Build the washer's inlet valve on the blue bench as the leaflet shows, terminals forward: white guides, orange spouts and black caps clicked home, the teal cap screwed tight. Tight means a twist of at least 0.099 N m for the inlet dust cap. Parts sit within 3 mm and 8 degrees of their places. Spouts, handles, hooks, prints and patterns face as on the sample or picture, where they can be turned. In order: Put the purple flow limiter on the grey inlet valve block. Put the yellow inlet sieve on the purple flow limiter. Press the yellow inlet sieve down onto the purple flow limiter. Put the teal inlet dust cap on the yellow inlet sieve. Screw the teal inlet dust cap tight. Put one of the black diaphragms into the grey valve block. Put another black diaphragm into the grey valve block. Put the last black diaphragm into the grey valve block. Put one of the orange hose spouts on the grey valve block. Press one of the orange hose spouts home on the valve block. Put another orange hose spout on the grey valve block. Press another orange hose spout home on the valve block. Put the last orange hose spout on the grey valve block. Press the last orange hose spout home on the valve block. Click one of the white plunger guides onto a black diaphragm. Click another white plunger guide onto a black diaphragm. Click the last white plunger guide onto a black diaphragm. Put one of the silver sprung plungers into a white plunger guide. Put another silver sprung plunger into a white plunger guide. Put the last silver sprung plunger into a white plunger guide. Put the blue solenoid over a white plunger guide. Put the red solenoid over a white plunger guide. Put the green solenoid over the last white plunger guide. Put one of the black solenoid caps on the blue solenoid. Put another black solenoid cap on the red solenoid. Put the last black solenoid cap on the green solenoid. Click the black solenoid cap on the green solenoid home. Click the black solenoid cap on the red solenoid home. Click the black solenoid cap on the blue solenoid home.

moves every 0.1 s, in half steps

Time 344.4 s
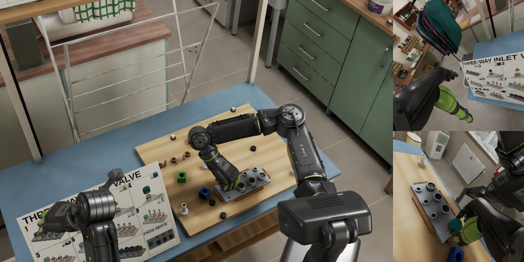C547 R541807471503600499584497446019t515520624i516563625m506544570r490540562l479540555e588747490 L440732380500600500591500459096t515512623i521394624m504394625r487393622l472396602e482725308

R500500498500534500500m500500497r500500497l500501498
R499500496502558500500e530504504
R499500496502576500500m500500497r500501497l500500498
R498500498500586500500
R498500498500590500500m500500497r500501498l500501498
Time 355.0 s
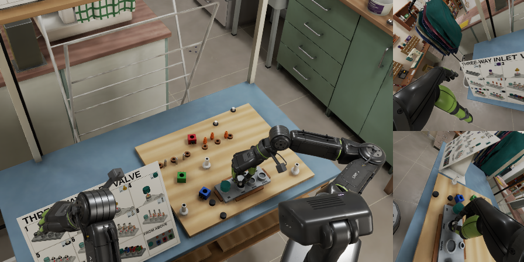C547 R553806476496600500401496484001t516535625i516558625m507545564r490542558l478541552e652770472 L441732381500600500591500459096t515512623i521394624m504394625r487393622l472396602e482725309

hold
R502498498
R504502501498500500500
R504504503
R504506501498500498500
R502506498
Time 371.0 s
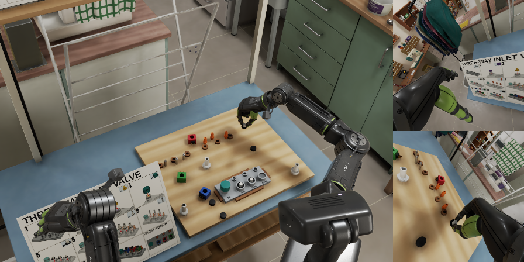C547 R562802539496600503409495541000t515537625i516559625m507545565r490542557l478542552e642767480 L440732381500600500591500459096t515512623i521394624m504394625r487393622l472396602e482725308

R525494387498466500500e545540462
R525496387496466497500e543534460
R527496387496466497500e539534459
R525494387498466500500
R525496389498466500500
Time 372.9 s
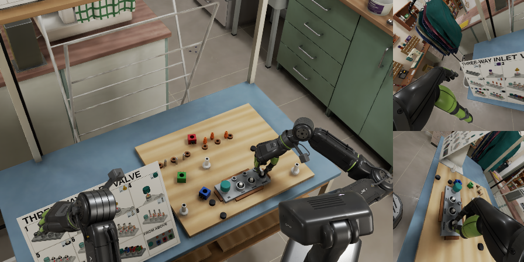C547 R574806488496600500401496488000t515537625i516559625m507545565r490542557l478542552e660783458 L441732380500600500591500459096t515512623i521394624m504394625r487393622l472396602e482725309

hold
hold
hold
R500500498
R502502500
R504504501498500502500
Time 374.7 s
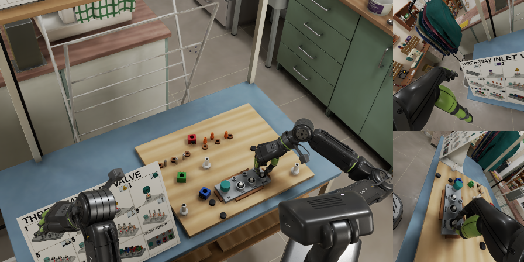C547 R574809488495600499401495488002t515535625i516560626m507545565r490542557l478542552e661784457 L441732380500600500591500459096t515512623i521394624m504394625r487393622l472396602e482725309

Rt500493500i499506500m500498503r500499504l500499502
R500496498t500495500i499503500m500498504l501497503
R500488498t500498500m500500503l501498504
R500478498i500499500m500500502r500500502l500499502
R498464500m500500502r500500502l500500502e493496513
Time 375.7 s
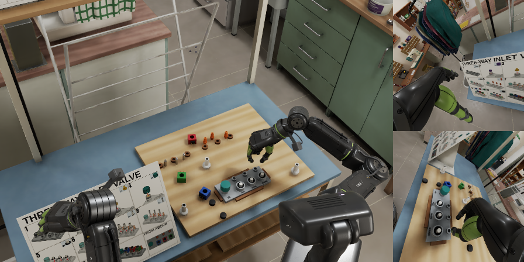C547 R566798495495600499400495496011t515528625i515565625m506543571r490541565l479539559e655777467 L441732380500600500591500459096t515512623i521394624m504394625r487393622l472396602e482725309

R417510565502524500500m500500502r500499501e448464557
R415514566502526500500
R415512566502528502500m500501502
R415514566502528502500
R415514568504526503500
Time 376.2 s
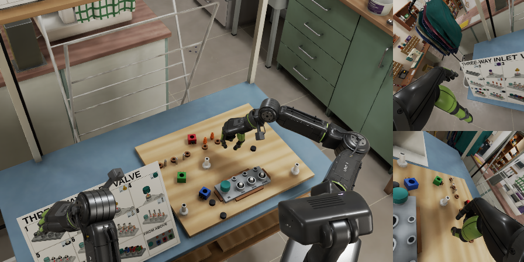C547 R543801513495600500402495520011t515528625i515565626m506543574r490540566l479539560e639765482 L440732381500600500591500459096t515512623i521394624m504394625r487393622l472396602e482725308

R417514567504526501500
R424512560504524501500
R435508550502520502500
R456506536502514502500
R473502523502510502500
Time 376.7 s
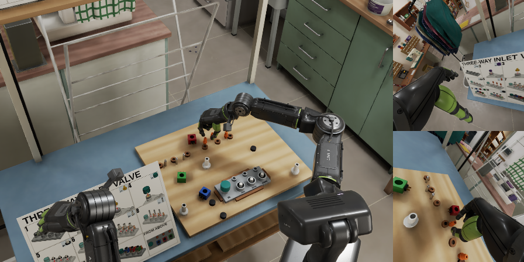C547 R524805528495600502408494538011t515528625i515565626m506544574r490540566l479539560e620754490 L440732381500600500591500459096t515512623i521394624m504394625r487393622l472396602e482725308

R490500510502506500500
hold
hold
hold
R500502498
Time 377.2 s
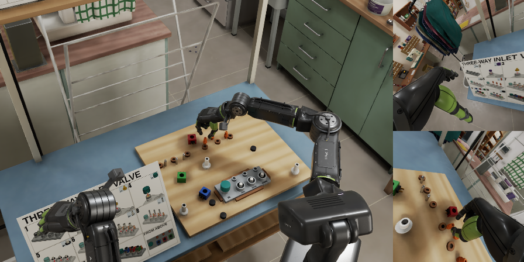C547 R523805530494600502409494540011t515528625i515565626m506544574r490540566l479539560e618754490 L441732380500600500591500459096t515512623i521394624m504394625r487393622l472396602e482725308

R500506498
R501512496
R501518496
R503520496
R502518498t500506500i501493500
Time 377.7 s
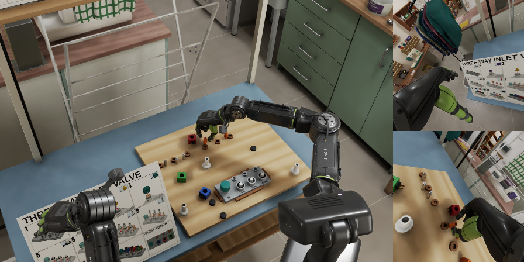C547 R523809530495600502409494540011t515528625i515565626m506544574r490540566l479539560e617754490 L440732381500600500591500459096t515512623i521394624m504394625r487393622l472396602e482725308

R500514498
R501508496t500506500i501493500
Rt500506500i501493500
Rt500501499i500496499
Rt501506498i501493497m500500499l500500499
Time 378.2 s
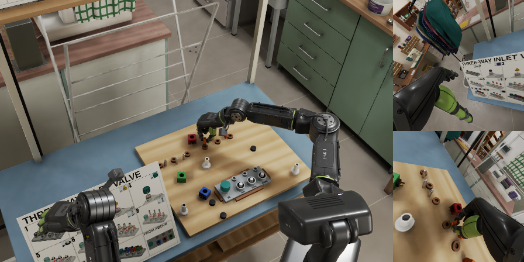C547 R523812530494600502409494540001t515534625i516557627m506544574r490540566l479539560e617755490 L441732380500600500591500459096t515512623i521394624m504394625r487393622l472396602e482725308

Rt501511496i501489495m500500497r500500497l501500497
Rt502515495i502488495
Rm500500497r500500497
R500496498m500500497r500500497l501500498
Rm500500497l500500498
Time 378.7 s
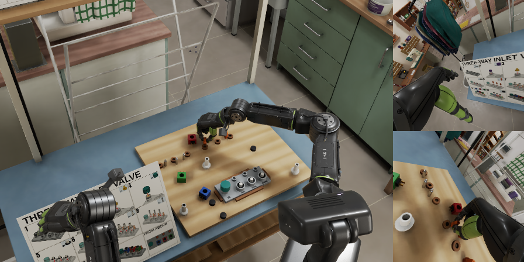C547 R523812530494600502409494540000t515535624i516556625m506544570r491540562l479539556e617755490 L441732381500600500591500459096t515512623i521394624m504394625r487393622l472396602e482725308

Ri502487495m500500497r500500497l500500498
Rm500500497r500500497l500500498
hold
R501488496m500500497r499501498l500501498
R501478496
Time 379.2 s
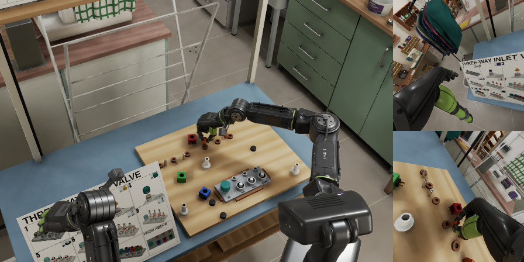C547 R523811530495600502409494540000t515535624i516556625m507544566r491540558l479539553e617755490 L441732381500600500591500459096t515512623i521394624m504394625r487393622l472396602e482725308

R500460498m500500497r499501498
R501446496m500501498r500501499l500501499
R506442489500496500500
R513446478500490500500
R522462462500482500500m500500499r500502499l500501499
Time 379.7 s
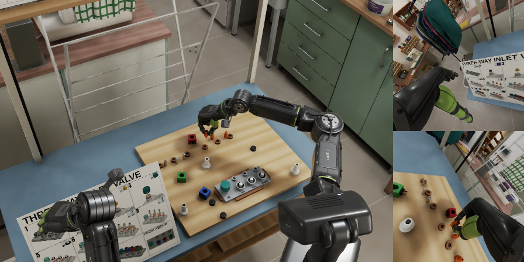C547 R524799528494600502407494537000t515535624i516556625m507545563r490541557l478541552e620754490 L440732381500600500591500459096t515512623i521394624m504394625r487393622l472396602e482725308

R529480447500474498500
R536496434500468498500
R540504426498464500500
R542508423498464500500
R542508423498462498500e541528480
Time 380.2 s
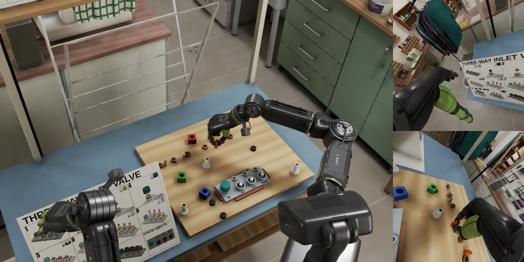C547 R533798511494600501401494509000t515535624i516556625m507545563r490543556l478542551e631759486 L441732381500600500591500459096t515512623i521394624m504394625r487393622l472396602e482725308

R544508423498462498500e537532479
R542508423498462500500
R540508425498464500500
R541514429498466498500
R535512440498470500500
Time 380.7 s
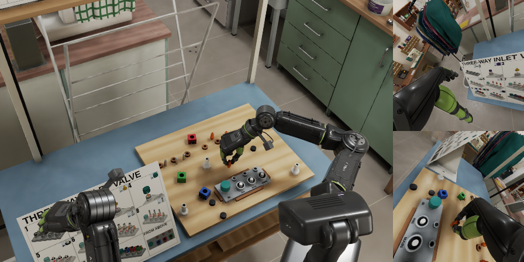C547 R545802492495600500403496476000t515535624i516556625m507545563r490543556l478542551e641767481 L441732381500600500591500459096t515512623i521394624m504394625r487393622l472396602e482725309

R526514452498476500500
R516512471498486500500
R507510485500494500500
R504504493500498500500
hold
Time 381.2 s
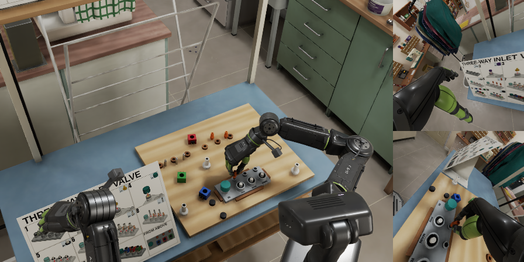C547 R548805485496600499407495464000t515535624i516556625m507545563r490543556l478542551e644769478 L440732381500600500591500459096t515512623i521394624m504394625r487393622l472396602e482725309

hold
R500496498
hold
R500500498
R500502500
R502506500502500502500
R502510498e505512495
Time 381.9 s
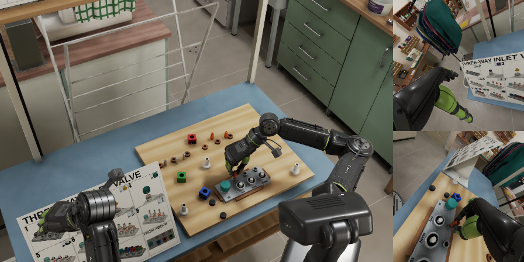C547 R548806485495600499407495464000t515535624i516556625m507545563r490543556l478542551e644769478 L440732381500600500591500459096t515512623i521394624m504394625r487393622l472396602e482725309

R503510496
R500508498
hold
hold
hold
R501498496t501507498i501494498
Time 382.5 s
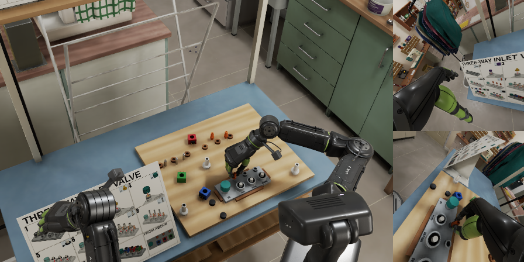C547 R548808485495600499407495464000t515535624i516556625m507545563r490543556l478542551e644770478 L440732381500600500591500459096t515512623i521394624m504394625r487393622l472396602e482725309

Rt499500500i500499500
Rt500498500i500502500
Rt500496500i499504500
R500498498t501495500i499507500m500500502r500499502l500499501
Rt501495500i499506500m500497504r500497503l501497503
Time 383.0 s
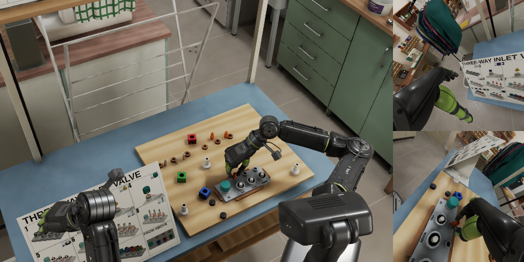C547 R548809485495600499407495464008t515530624i515562626m507545564r490542557l478541551e644770478 L441732381500600500591500459096t515512623i521394624m504394625r487393622l472396602e482725309

R502490498t501498500m500500505r500498506l500499504
R502478498m500498506r500499504l500499503
R502464498500500502500t500501500m499500507r500500503l500501504
R504456499r500500502l501499504
R512460500497500505500r500500502l501499504
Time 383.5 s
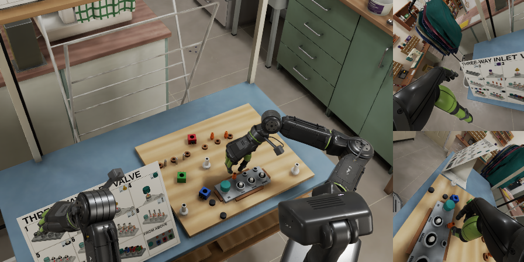C547 R549802485494600499407494464009t515529624i515564626m506543572r490540562l478540557e644770478 L441732381500600500591500459096t515512623i521394624m504394625r487393622l472396602e482725309

R518472502496500509500m500501502r500500502
R520494504496500511500r500500502
R518512504496500509500r500500502
R510518500497500505500
R504514499
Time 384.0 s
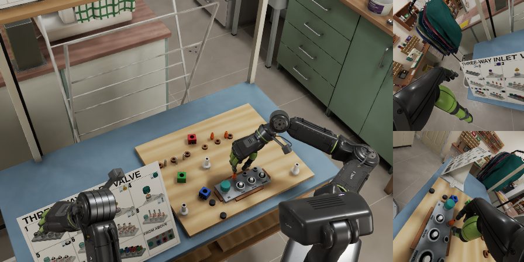C547 R553802486486599495408485464010t515530624i515564626m506544574r490540566l479539559e649774474 L441732381500600500591500459096t515512623i521394624m504394625r487393622l472396602e482725309

R500508498
hold
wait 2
R503500496
R503504496
R505510497
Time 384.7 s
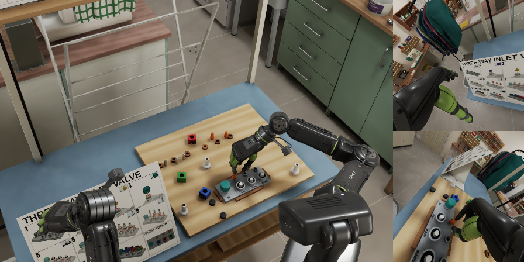C547 R553803486486599495408485464010t515530624i515564626m506544574r490540566l479539559e649774473 L441732381500600500591500459096t515512623i521394624m504394625r487393622l472396602e482725309

R505514497e503510495
R505518495
R505524495i500499500
R507528495
R507532495
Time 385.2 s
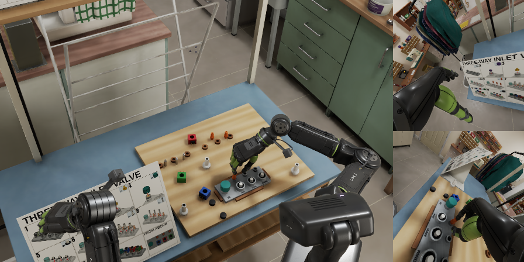C547 R553805486483598495408482465010t515530624i515564625m506544574r490540566l479539559e650776472 L441732380500600501591500459096t515512623i521394624m504394625r487393622l472396602e482725309

hold
hold
R505520497
R503506496
R498494498
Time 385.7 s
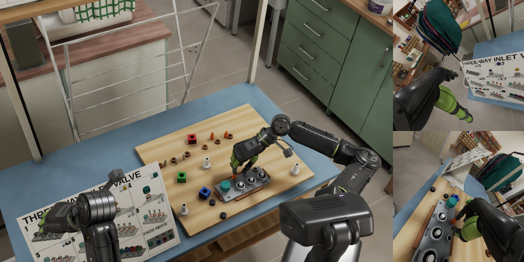C547 R553805486483598495408483465010t515530624i515565626m506544574r490540566l479539559e650775472 L441732380500600501591500459096t515512623i521394624m504394625r487393622l472396602e482725309

R499482496i501497500
R499474496
R498472498i500500499
R497470505
R492466517500500498500t500499500i499502500
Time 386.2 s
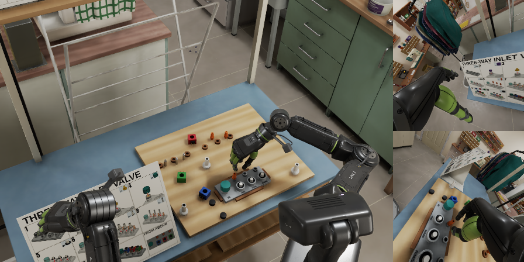C547 R553799487486599495408485464009t515530624i516563625m506544574r490540566l479539559e648773474 L441732380500600500591500459096t515512623i521394624m504394625r487393622l472396602e482725309

R483474535
R472486556500498498500
R464502574503498496500
R460514586503498495500
R457518591
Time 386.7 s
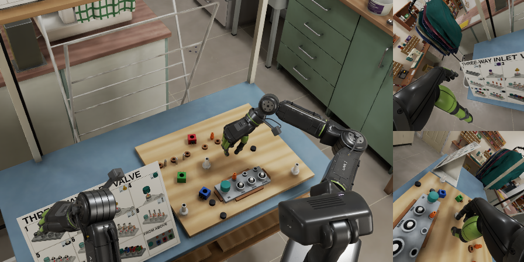C547 R545798503489599495408488463010t515529624i515564625m506544574r490540566l479539559e636763483 L441732381500600500591500459096t515512623i521394624m504394625r487393622l472396602e482725309

R457518591503498496500
R459518592503498495500
R459518590503500495500
R463516582505500497500
R467514571505500497500
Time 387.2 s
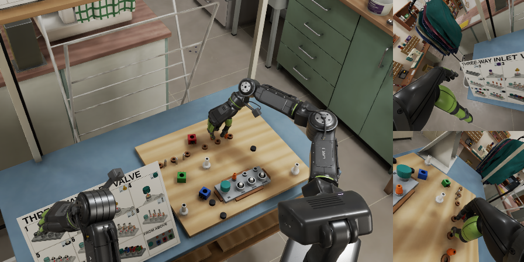C547 R533803528493600497408492462011t515529624i515564625m506544574r490540566l479539559e612752491 L440732381500600500591500459096t515512623i521394624m504394625r487393622l472396602e482725308

R477510550502500498500
R486506528
R496500511
hold
hold
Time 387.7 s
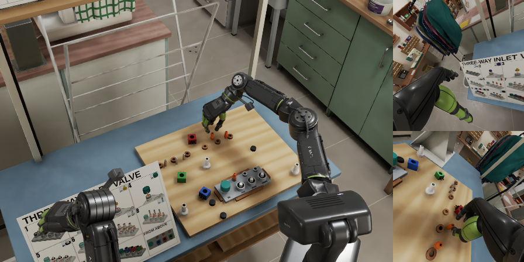C547 R530805536494600497408493461011t515529624i515564625m506544574r490540566l479539559e600752492 L441732381500600500591500459096t515512623i521394624m504394625r487393622l472396602e482725308

hold
R500498498500500498500
hold
R503500496
R503502496
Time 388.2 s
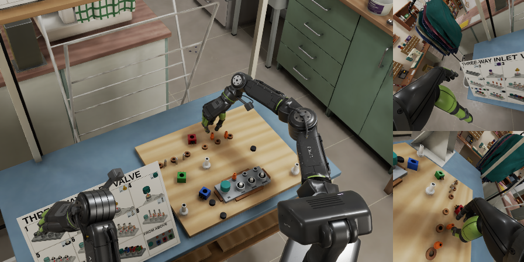C547 R530805536495600497408494461011t515529624i515564625m506544574r490540566l479539559e600752492 L440732381500600500591500459096t515512623i521394624m504394625r487393622l472396602e482725308

R503508496e498512502
R501514496e498518502
R501520496
R500520498
R501516496t500505500i501495500
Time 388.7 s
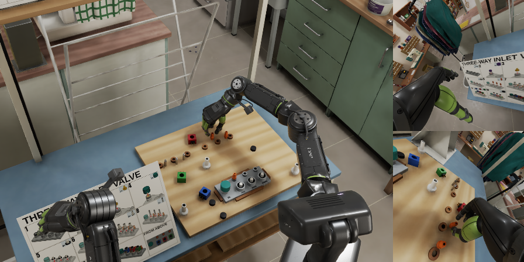C547 R530810536495600497408494461011t515529624i515564625m506544574r490540566l479539559e600755492 L441732381500600500591500459096t515512623i521394624m504394625r487393622l472396602e482725308

R501510496
R501504496t500505500i501495500
Rt500504500i500495500
Rt500504500i500495500
Rt500501500i500498500
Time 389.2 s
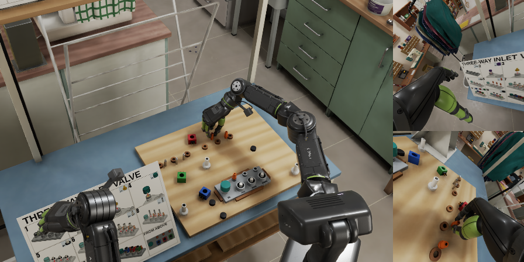C547 R530812536495600497408494461002t515534625i516558626m506544574r490540566l479539559e599756492 L441732381500600500591500459096t515512623i521394624m504394625r487393622l472396602e482725308

Rt501505498i501495498m500500499
Rt501510496i502491496m500500497r500500497l500500498
Rt501513495i502488495l501500497
Rt501512496m500500497r500500497
Rt501510497i501491497m500500497r500500497l501501497
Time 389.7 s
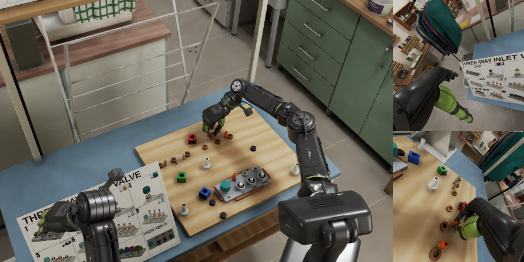C547 R530812536495600497408494461000t514536624i516556625m506544571r490540563l479539557e599756492 L440732381500600500591500459096t515512623i521394624m504394625r487393622l472396602e482725308

Rt502505499i501495499m500500497r500500497
Rt502504499i501496499m500500497r500500497l500500498
Rm500500497r500501498l500500498
Rt501505499i500495498m500500497l500501499
R503496496l500501499
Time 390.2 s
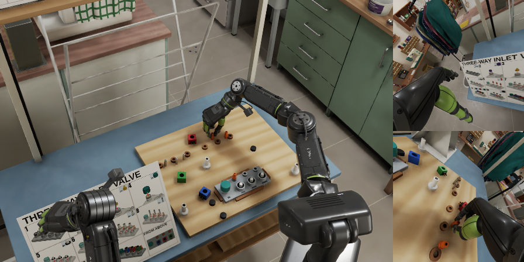C547 R530812536495600497408494461001t515535624i516557625m506544567r491541559l479540554e599756492 L441732381500600500591500459096t515512623i521394624m504394625r487393622l472396602e482725308

hold
hold
hold
R501488496
R501478496
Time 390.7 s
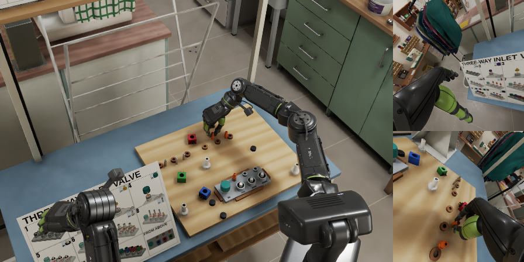C547 R530811536495600497408494461001t515535624i516557625m506544566r491541559l479540553e600756492 L440732381500600500591500459096t515512623i521394624m504394625r487393622l472396602e482725308

R501460496
R503446496
R509442487
R515448475500502500500
R528462455500504500500
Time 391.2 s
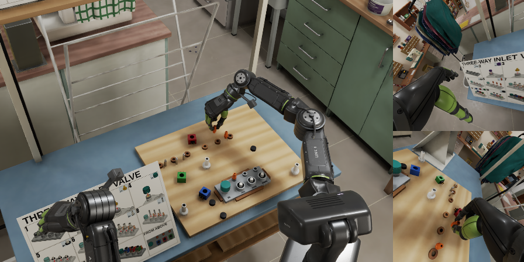C547 R532798533495600498408494462001t515535624i516557625m506544566r491541559l479540553e605752492 L440732381500600500591500459096t515512623i521394624m504394625r487393622l472396602e482725308

R540480435500504500500
R551496419500506500500
R555506409500508500500
R558510406498508500500t501507498r499501499
R556510405498506500500t501508497i501493498m500500499l500501499e586546459
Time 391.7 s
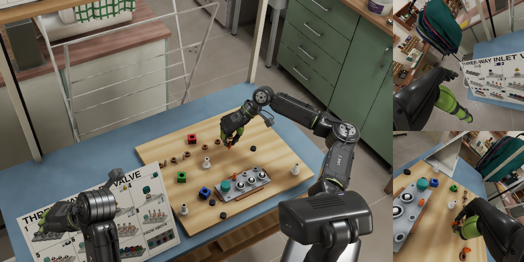C547 R545799513495600498405494468001t515535624i516557625m506544566r490541559l479540553e632759486 L441732381500600500591500459096t515512623i521394624m504394625r487393622l472396602e482725308

R556512405498506500500t501510497i501492497m500501498r499501498
R553514409498506500500i502490497r500501498l500501498
R546514424498506498500t502511497i502489496m500500498
R534514442t502512496i502489496m500500499r500501499
R522514464498502500500m500500499
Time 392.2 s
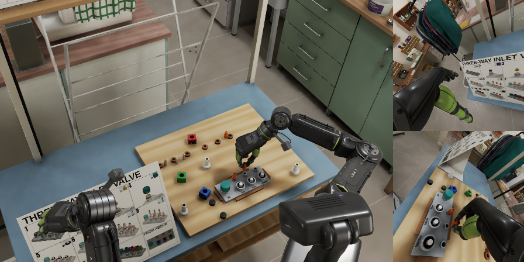C547 R558804492495600498404495473000t515536624i516556625m506545563r490543556l478542551e650769474 L441732380500600500591500459096t515512623i521394624m504394625r487393622l472396602e482725309

R512510482t502510497i501491497
Rt501506498i500495498
R501500496t501504499i500496499m500500501r500500501l500500501
Rm500499502
Rr500499502l501499501
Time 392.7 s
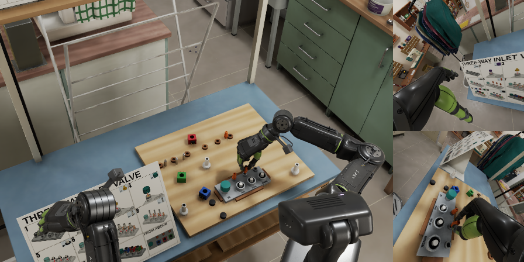C547 R559805490495600497404495474001t515535624i516557626m506544565r490543557l478542552e652770472 L441732381500600500591500459096t515512623i521394624m504394625r487393622l472396602e482725309

Rl501499501
hold
R502500498502500500500
R502504498
R503506496502500502500
R501508496
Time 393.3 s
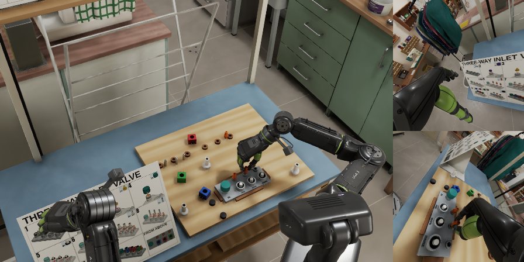C547 R559806490494600498404494474001t515535624i516557626m506544565r490542558l479541553e652770472 L441732381500600500591500459096t515512623i521394624m504394625r487393622l472396602e482725309

R500508498
R500508498e500508498
R500506498
R501502496
hold
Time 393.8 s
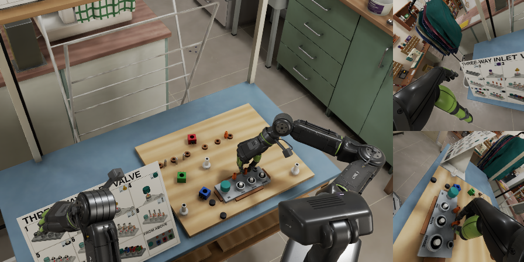C547 R559809490494600498404494474001t515535624i516557626m506544565r490542558l479541553e652771471 L441732381500600500591500459096t515512623i521394624m504394625r487393622l472396602e482725309

hold
hold
R502498498t500503499i500497499
R502500498t500499500i500499500
Rt500498500i500502500
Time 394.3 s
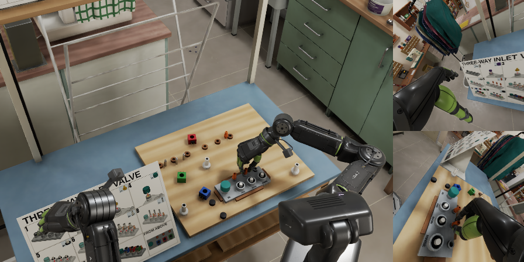C547 R559809490494600498404494474002t515534624i516558626m506544565r490542558l479541553e652771471 L441732381500600500591500459096t515512623i521394624m504394625r487393622l472396602e482725309

Rt500496500i499504500
Rt500496500i499505500
R500496498t500498500i499505500m500500501r500500501l500500501
R500488498t500499500m500500502r500499504l500498503
R500478498m500498504r500499505l501498503
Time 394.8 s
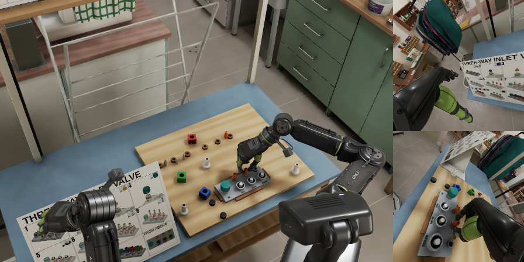C547 R559808491494600498404494474008t515531624i515563626m506544566r490541560l478540554e652771471 L441732381500600500591500459096t515512623i521394624m504394625r487393622l472396602e482725309

R502464498m500497505r500499505l501498503
R504456499500500502500t500499500m500498504r500499503l500500502
R510460500499500506500m500500502r500500502l500500502
R518472502498500510500m500501502r500500502
R520494502498500512500l500500502
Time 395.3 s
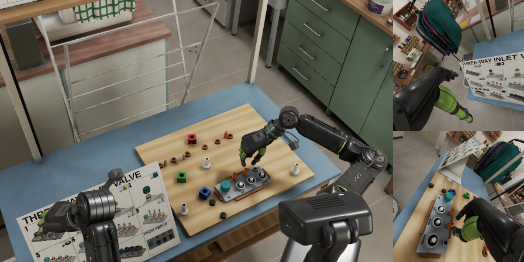C547 R561799491489599497404489474009t515530624i515564626m507542571r490540566l479539558e653772470 L440732381500600500591500459096t515512623i521394624m504394625r487393622l472396602e482725309

R518512502498500510500m500501502
R510516500
R504512499m500501502
R500508498
hold
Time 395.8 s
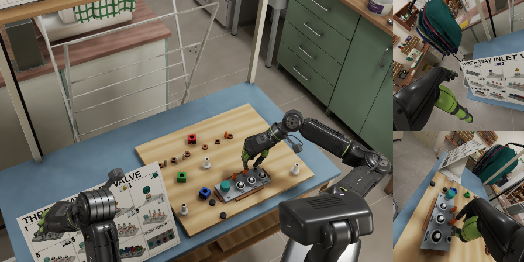C547 R563803492486599496405485474009t515530624i515564626m507543574r490540566l478539559e656774467 L441732381500600500591500459096t515512623i521394624m504394625r487393622l472396602e482725309

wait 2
R500500498
R502504498e500508498
R502510498
R505516497
R505518495
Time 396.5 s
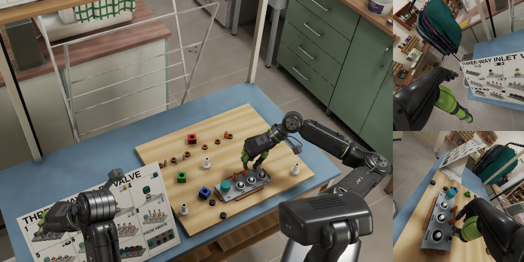C547 R563805492485599497405485474009t515530624i515564626m507543574r490540566l478539559e656775467 L441732380500600500591500459096t515512623i521394624m504394625r487393622l472396602e482725309

R505524495
R505528495i500499500
R507532495
hold
R505532497
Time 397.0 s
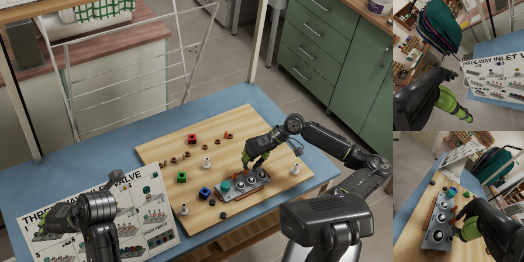C547 R563805492482598497405482475009t515530624i515565625m507543574r490540566l478539559e657776465 L441732380500600501591500459096t515512623i521394624m504394625r487393622l472396602e482725309

hold
hold
R503520496
R503506496i500498500
R500494498i500498500
R498482498
